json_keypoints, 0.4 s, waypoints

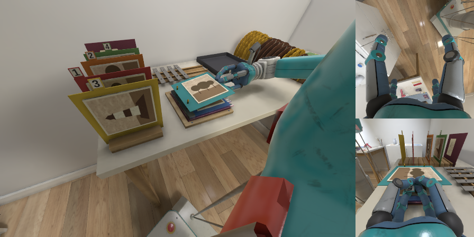R 294 -418 44, 38 92 -5, 64 -31 -70, 1, tips 0 -8 123, 9 0 124, 0 7 123, -7 0 122. L 343 467 347, 0 1 -100, 0 -100 -1, 126, tips 0 73 123, 73 0 123, 0 -73 123, -73 0 123. Base. Head -45 46. Camera 133 -57 247, 49 -49 -72, -71 -71 0
{"right": {"points": [248.1, -528.2, 50.6, 287.3, -414.3, 51.8, 301.0, -420.9, 36.8], "thumb": [0.0, -7.6, 123.0], "index": [9.5, 0.0, 123.6], "middle": [0.0, 7.2, 122.5], "ring": [-7.2, 0.0, 122.5]}, "left": {"points": [343.7, 465.8, 466.7, 343.5, 393.7, 346.1, 343.3, 539.8, 347.3], "thumb": [0.0, 72.7, 123.1], "index": [72.8, 0.0, 123.1], "middle": [0.0, -72.8, 123.1], "ring": [-72.8, 0.0, 123.1]}, "base": [0.0, 0.0, 0.000], "head": [-0.786, 0.801]}

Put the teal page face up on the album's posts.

{"right": {"points": [248.7, -525.6, 52.4, 288.2, -412.1, 44.7, 300.6, -419.2, 30.6], "thumb": [0.0, 22.6, 96.9], "index": [-29.1, 0.0, 81.9], "middle": [0.0, -31.5, 81.6], "ring": [30.3, 0.0, 82.8]}, "left": {"points": [343.5, 465.8, 466.8, 343.4, 393.7, 346.2, 343.1, 539.8, 347.4]}, "base": [-0.1, 0.0, 0.000], "head": [-0.784, 0.801]}
